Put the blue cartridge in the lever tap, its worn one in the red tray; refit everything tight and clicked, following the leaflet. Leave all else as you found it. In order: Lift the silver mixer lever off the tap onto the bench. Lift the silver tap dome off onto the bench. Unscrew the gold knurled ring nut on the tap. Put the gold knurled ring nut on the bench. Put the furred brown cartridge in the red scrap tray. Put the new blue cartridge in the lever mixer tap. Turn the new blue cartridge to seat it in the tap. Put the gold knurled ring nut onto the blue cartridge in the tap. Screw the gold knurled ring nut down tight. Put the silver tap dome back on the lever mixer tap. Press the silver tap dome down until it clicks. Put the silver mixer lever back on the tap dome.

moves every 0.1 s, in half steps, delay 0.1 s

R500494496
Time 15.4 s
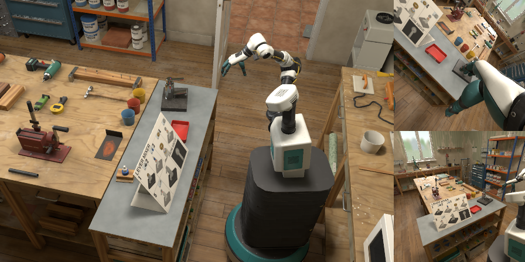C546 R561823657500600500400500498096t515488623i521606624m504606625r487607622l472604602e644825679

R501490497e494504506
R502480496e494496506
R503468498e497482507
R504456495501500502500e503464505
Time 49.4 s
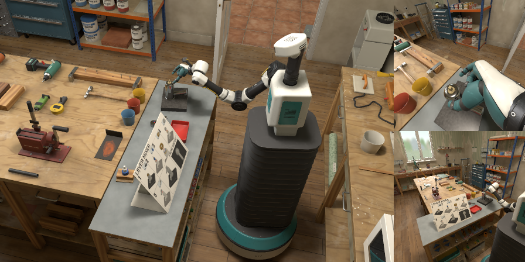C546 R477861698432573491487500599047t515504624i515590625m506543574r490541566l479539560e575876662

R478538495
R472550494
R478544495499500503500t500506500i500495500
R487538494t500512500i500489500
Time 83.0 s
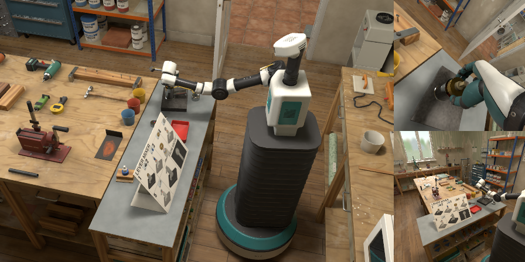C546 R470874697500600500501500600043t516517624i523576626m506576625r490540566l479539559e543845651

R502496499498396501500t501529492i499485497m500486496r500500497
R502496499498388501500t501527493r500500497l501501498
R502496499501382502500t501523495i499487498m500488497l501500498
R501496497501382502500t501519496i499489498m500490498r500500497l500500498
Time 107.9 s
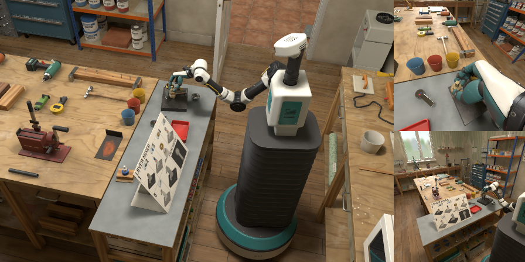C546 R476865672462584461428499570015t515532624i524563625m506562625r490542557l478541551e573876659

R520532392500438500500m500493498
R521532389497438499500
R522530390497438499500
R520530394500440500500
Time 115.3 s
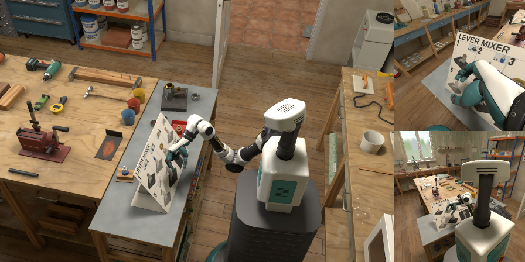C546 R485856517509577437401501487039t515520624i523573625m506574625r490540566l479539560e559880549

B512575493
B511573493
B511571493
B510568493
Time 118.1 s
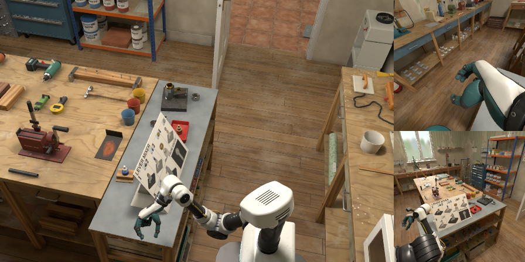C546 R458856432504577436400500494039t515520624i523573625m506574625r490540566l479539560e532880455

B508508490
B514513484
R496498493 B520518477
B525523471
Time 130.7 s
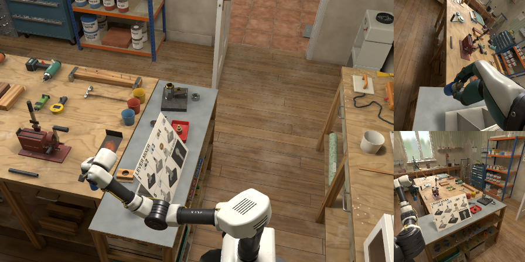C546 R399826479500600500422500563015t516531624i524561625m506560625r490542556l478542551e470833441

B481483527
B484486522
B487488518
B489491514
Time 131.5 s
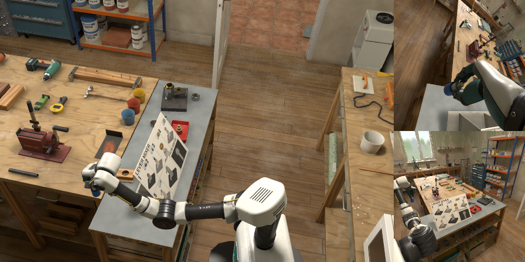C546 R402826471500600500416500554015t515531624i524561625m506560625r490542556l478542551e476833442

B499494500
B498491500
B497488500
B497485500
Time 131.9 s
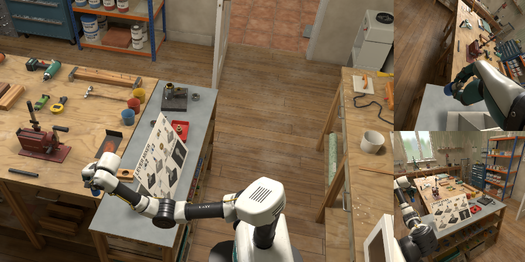C546 R402826473500600500416500554015t515531624i524561625m506560625r490542556l478542551e476834444

B496482500
B496480500
B495477500
B494474500
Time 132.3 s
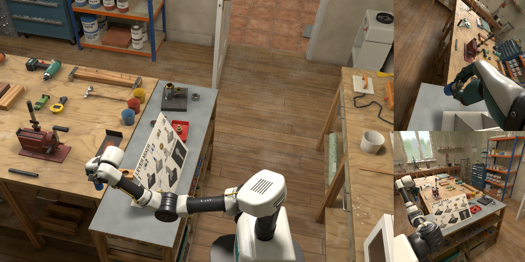C546 R404826481500600500416500554015t515531624i524561625m506560625r490542556l478542551e478834451

B494471500
B493468500
B492465500
B492463500
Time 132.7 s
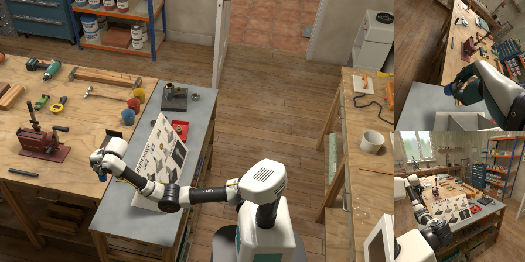C546 R407826492500600500416500554015t515531624i524561625m506560625r490542556l478542551e481834463

B492461500
B491459500
B491457500
B490455500
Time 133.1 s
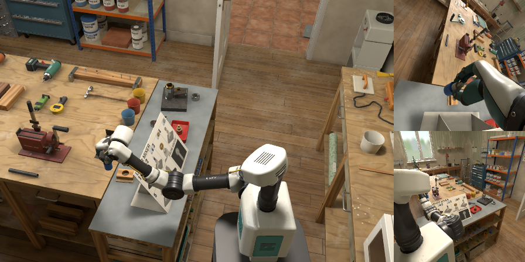C546 R410826509500600500416500554015t515531624i524561625m506560625r490542556l478542551e484834479

B490453500
B489452500
B489449500
B489449499
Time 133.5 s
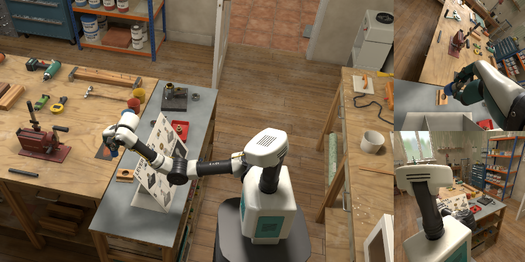C546 R414826528500600500416500554015t515531624i524561625m506560625r490542556l478542551e488834499

B489448500
B488446500
B488445500
B488444500
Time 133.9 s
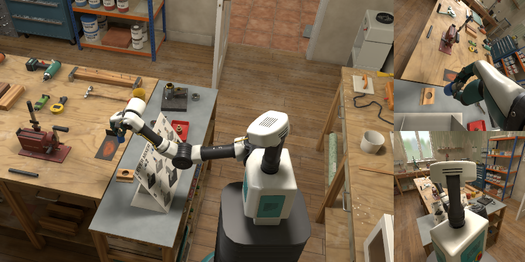C546 R419826550500600500416500554015t515531624i524561625m506560625r490542556l478542551e493834521

B488445500
B488444500
B488443500
B488443500
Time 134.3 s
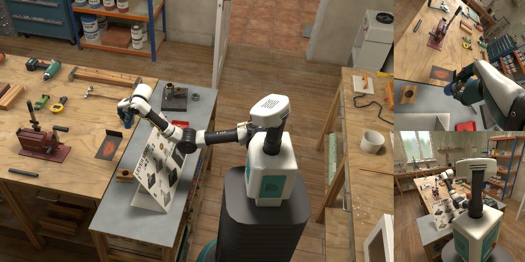C546 R424826573500600500416500554015t515531624i524561625m506560625r490542556l478542551e498834544

B487443500
B488444500
B488444500
B488445500
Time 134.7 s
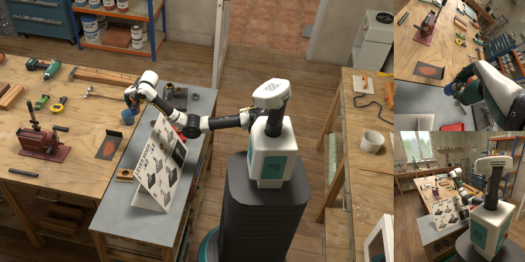C546 R430826597500600500416500554015t515531624i524561625m506560625r490542556l478542551e504834568

B488446500
B488446500
B488447500
B489448500
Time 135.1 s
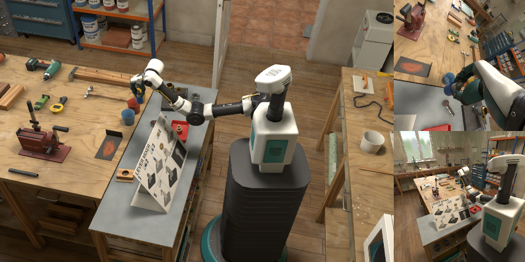C546 R435826620500600500416500554015t515531624i524561625m506560625r490542556l478542551e509834591

B490450500
B490452500
B489453500
B490455500
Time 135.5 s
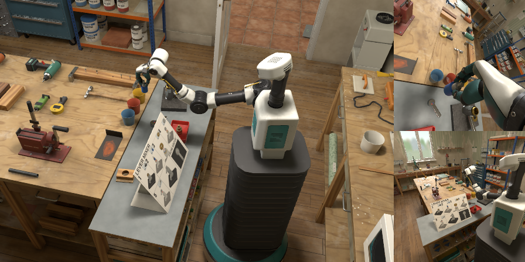C546 R439826641500600500416500554015t515531624i524561625m506560625r490542556l478542551e513834612

B491457500
B491459500
B491461500
B492463500
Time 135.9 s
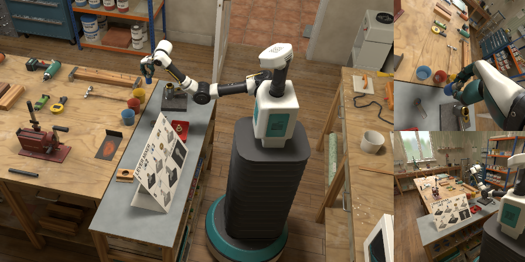C546 R444826659500600500416500554015t515531624i524561625m506560625r490542556l478542551e518834630

B493466500
B493468500
B494471500
B494474500
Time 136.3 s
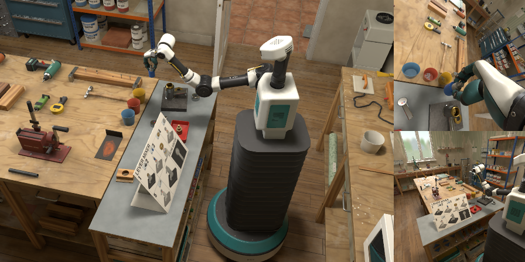C546 R447826674500600500416500554015t515531624i524561625m506560625r490542556l478542551e521834644

B495477500
B496480500
B496483500
B497486500
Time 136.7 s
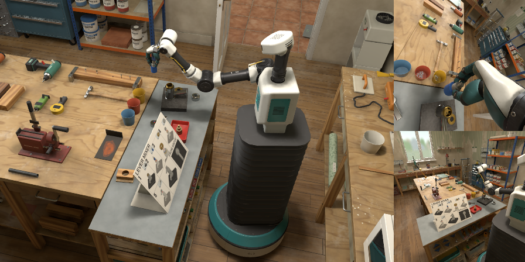C546 R449826684500600500416500554015t515531624i524561625m506560625r490542556l478542551e523834654

B497488500
B498491500
B499495500
hold
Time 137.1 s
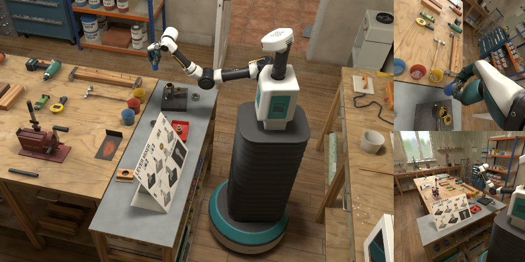C546 R450826689500600500416500554015t515531624i524561625m506560625r490542556l478542551e524834659

hold
hold
hold
hold
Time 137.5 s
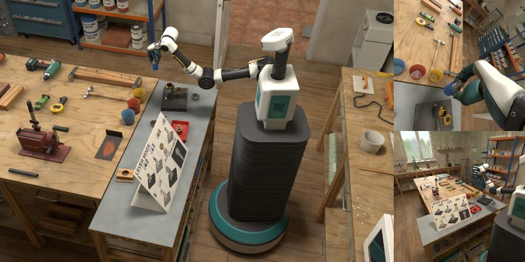C546 R450826689500600500416500554015t515531624i524561625m506560625r490542556l478542551e524834660

hold
hold
hold
hold
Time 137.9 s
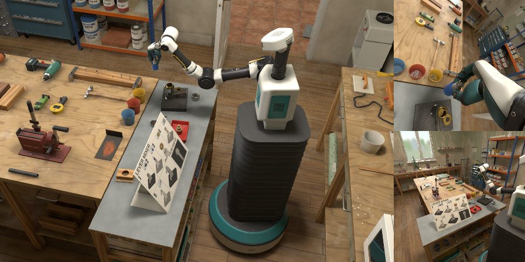C546 R450826690500600500416500554015t515531624i524561625m506560625r490542556l478542551e524834660

R514514503500512500500
R527536509500524500500
R539558513500536500500
R546568516500544500500
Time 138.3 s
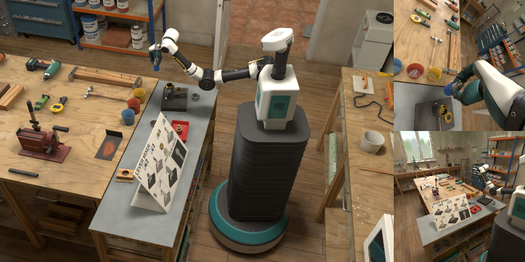C546 R452830690500600500420500561015t515531624i524561625m506560625r490542556l478542551e526837660

R550576518500548500500
R550578518502550499500t500513496i499491497
R547574517502548499500t500515496m500496499
R543568515500544500500t501516495i498490497m500495498
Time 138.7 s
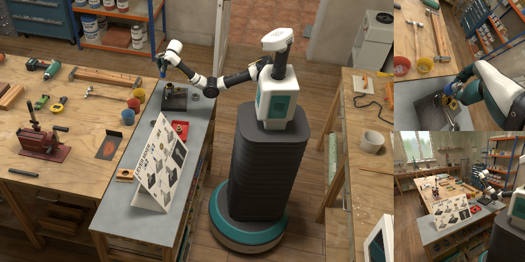C546 R462845694499600500444500583014t515531624i524561625m506560625r490542556l478542551e532851659

R535552513500534500500t501513496i498491497m500495498
R525534510502524499500t502511497i498492497m500496498
R515516505502514499500t502509498m500497499
Ri498493498
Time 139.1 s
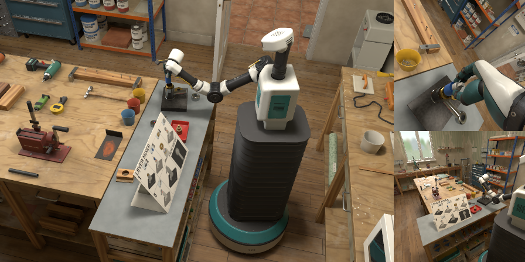C546 R469857697499600500466500594014t514531624i524561625m506560625r490542556l478542551e538859659

R502496496
R502496496i499493498
hold
hold
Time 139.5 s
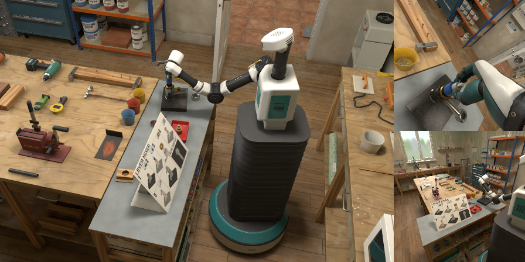C546 R469858697500600501469499595015t515531624i523561626m506560625r490542556l478542551e538859659

Rt501508498i499494498m500498499
R503500498
R503506498502500499500
R506508498504500500500
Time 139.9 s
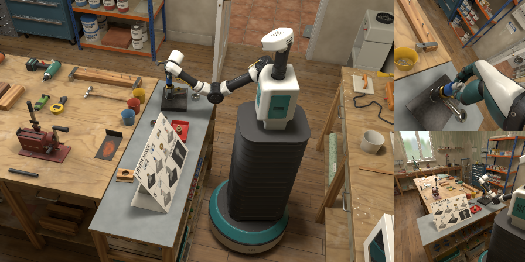C546 R469858697500600501469499595015t515531624i524561625m506560625r490542556l478542551e538859659

R506508498
R505508497503498501500
R502508496
R501508497
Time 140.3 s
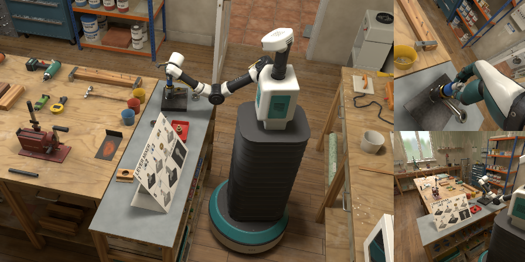C546 R470861697500600503468498595015t515531624i524561625m506560625r490542556l478542551e540861658

R502508499
R503510498
R503510498
R503508498
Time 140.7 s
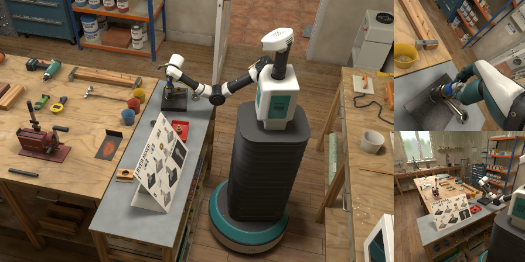C546 R470863697500600503468497595015t515531624i524561625m506560625r490542556l478542551e541863658

R502506499
R501508497
R501508497
R503508498
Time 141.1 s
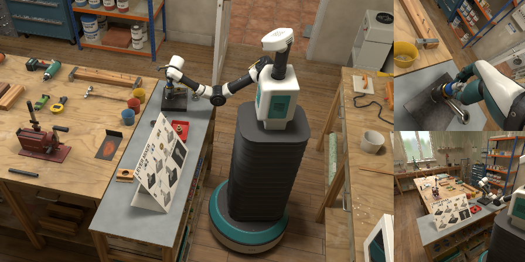C546 R470866697500600503468497595015t515531624i524561625m506560625r490542556l478542551e542864658

R503508498
R503510498
R502508496
R501508497
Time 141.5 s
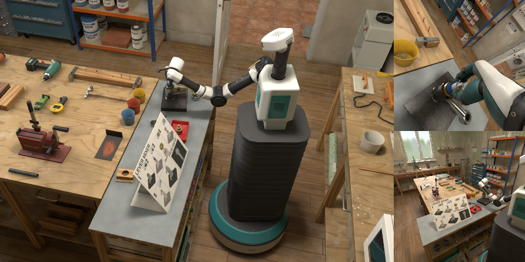C546 R470868697500600503468497595015t515531624i524561625m506560625r490542556l478542551e543865658

R501506497t502508498
hold
hold
R503496498
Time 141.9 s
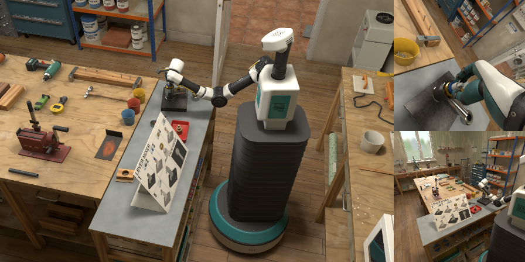C546 R470870697500600503468497595015t515530624i524561625m506560625r490542556l478542551e544866658

hold
Rt501507498i499495498
R502496499497500499500t500503500i500498500m500499500
R502496499493498500500t500499500i500501500m500501500
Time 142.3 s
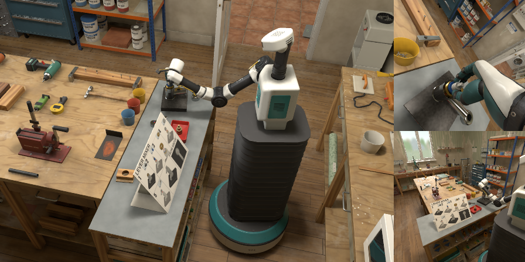C546 R470870697500600503468497595015t516530624i524561625m506560625r490542556l478542551e544866658

R503494501494486499500t500497500i500503500m500503500
R501494502497468499500t500495500i500505500m500505500
R500494500498438501500t500492500i500510500m500510500r500498503l501498502
R502494499499410503500t500495500i500507500r500498506l501498505
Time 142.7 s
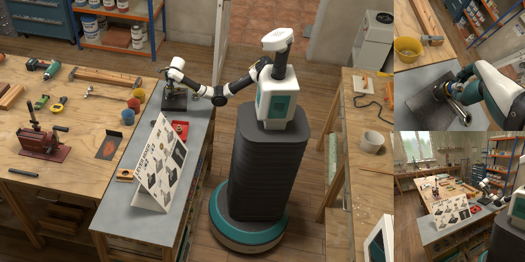C546 R470870698501600499459501591022t515527624i524564626m506563625r490542556l478542551e544866661

R504494500499394503500r500500505l500498505
R503496498501390502500r500500503
R502496499500390500500r500500502l500500502
R501496497498390501500r500500502
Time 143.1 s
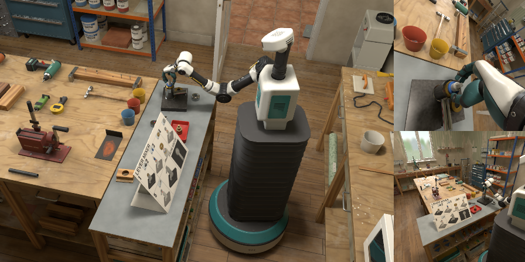C546 R470870698501600500411501545034t515522624i524571626m506572625r490541562l478539556e553870675

R502494496497392502500r500500502l501500502
R502494496497392502500r500500502
R502494499497390502500r500500502l500500502
R502494499498394501500
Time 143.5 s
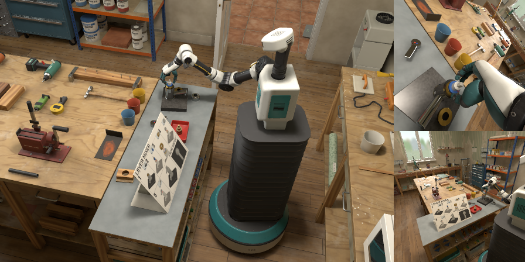C546 R470870698501600500404501471035t515522624i524571626m506572625r490541564l479539558e558864694

R501494497498416501500r500499501
R501494497497442502500t500505500i500494500m500495500
R502496496498470501500t500502500i500498500m500499500
R504496500500490500500t500507499i499496499m500496499r500500499l501500499
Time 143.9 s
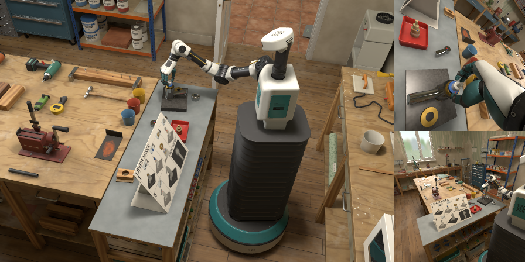C546 R469870698500600500437500422032t515523624i524570626m506570625r490540566l478539560e551855697

R503498498500512500500t500505500i500494500m500495500r500501500l501500500
R503498498500532500500i500495500
R503498498500550500500t500503500i500496500m500496500r500500501
R502498499500564500500t499504500i500497500m500496500
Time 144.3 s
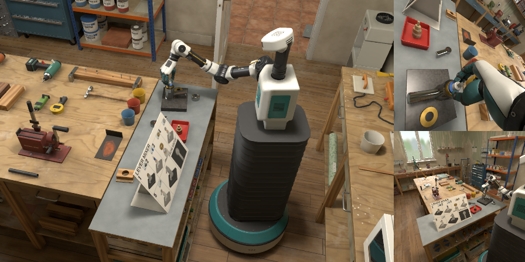C546 R470870698500600499434500425020t516529624i524564626m506565625r490541566l479539559e552856698

R502498499500568500500t500504499i500497499m500498499r500500499
R501498497500570500500t501510497i499494498m500495498r500500497l500500498
R501496497502570499500t502516494i498492497m500493496l500500497
R501496497502570499500t502515495r500500497
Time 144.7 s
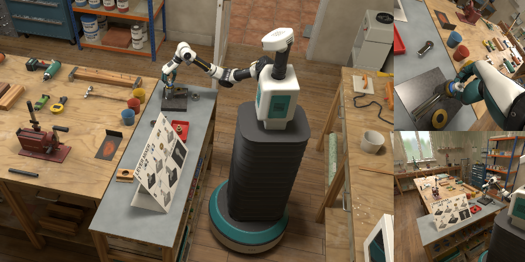C546 R470870698500600499407500462016t515531624i524562625m506563625r490540565l479539559e558862696

R502496496502570499500t502515495i499491497m499492497r500500497l501500497
R502496499502570499500r500500497
R502496499502570499500r500500497l501501498
R502496499502570499500r500500497l500500498
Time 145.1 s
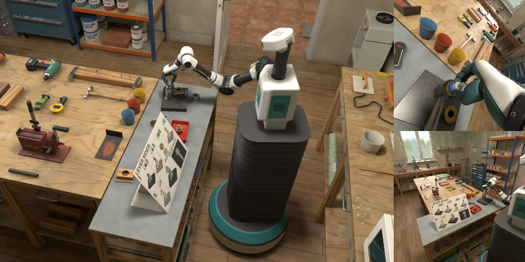C546 R470870698500600499401501511014t515532624i524561625m506562625r490540561l479539555e557869686

R501496497503570501500
R502496499502570499500i498492498m500494498r499501498l500500498
R503496498502560499500
R502496499502548499500
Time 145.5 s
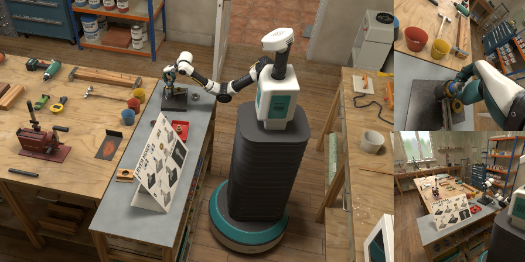C546 R470870698500600499418501557014t515532624i524561625m506561625r490540558l479539553e552870672

R502500499502538499500m500493497r500501499l500501499
R502502499502532499500
R503504498502530499500
R502506499502530499500r500501499l500501499
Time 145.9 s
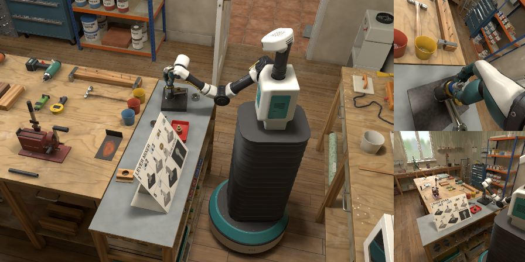C546 R470870698500600499438500579014t515532624i524561625m506561625r490541557l478541552e548869665

R502506499502530499500
R502506499499528498500
R504504500499528498500
R504504500499528498500
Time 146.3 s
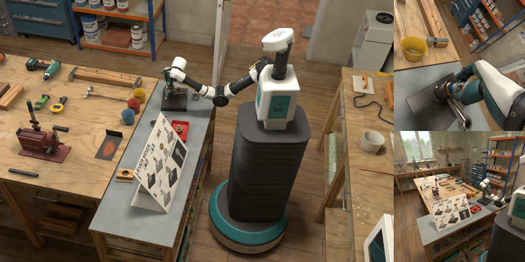C546 R469870697499600500456500590014t515532624i524560625m506561624r490542556l478541551e545867661

R503504498501520497500
hold
hold
R504504500500508500500t505515495i498492497r500501499
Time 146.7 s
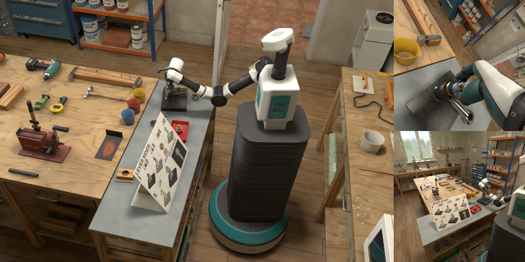C546 R469871697500600500469500595014t514532623i524560625m506562625r490542556l478541551e543865659

R504504500500518500500
R504504500499524498500
R502498499500526500500
R502498499500524500500
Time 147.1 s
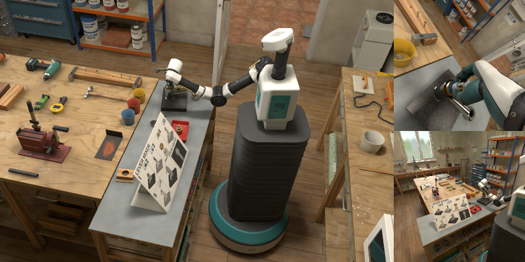C546 R470871698500600500478500598014t516532624i524560625m506561624r490543555l478541551e542864658

R503498498500520500500
hold
hold
hold
